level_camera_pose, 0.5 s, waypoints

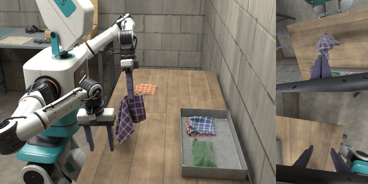R -137 704 1058, 8 99 13, -99 7 10, 66. L -31 615 1322, 8 96 -26, 10 25 96, 2. Base. Camera 876, 0 41 91, 100 0 0
R466676514508599513401507510066 L492654581508596474510525596002 B500500500

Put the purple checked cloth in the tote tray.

L517686580502588452509548587004
